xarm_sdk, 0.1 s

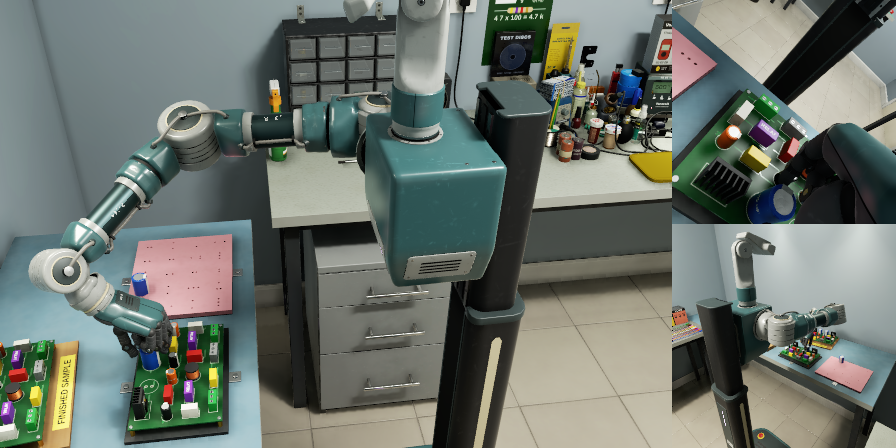R 500 -17 51, -1 3 -100, -100 -1 1, 22, tips 16 21 124, 15 72 125, 7 44 69, -10 41 62, -21 39 56. Base. Camera 295 856 885, -12 -82 -56, -99 14 0
arm.set_servo_cartesian([500.1, -17.4, 51.5, 179.7, 1.5, -89.2])
arm.set_gripper_position(198)
arm.move_thumb(15.7, 20.8, 124.2)
arm.move_index(15.2, 72.0, 125.5)
arm.move_middle(6.7, 44.3, 69.3)
arm.move_ring(-9.9, 41.3, 61.7)
arm.move_little(-21.4, 39.2, 55.8)
base.move(0.0, 0.0, 0.0)

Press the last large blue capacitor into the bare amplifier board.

arm.set_servo_cartesian([500.9, -17.8, 62.7, 179.7, 1.5, -89.2])
arm.set_gripper_position(189)
arm.move_thumb(15.2, 21.3, 124.2)
arm.move_index(15.2, 72.5, 125.5)
arm.move_middle(5.7, 44.3, 73.0)
arm.move_ring(-9.9, 41.3, 63.6)
arm.move_little(-21.1, 39.7, 57.0)
base.move(-0.1, -0.1, 0.0)
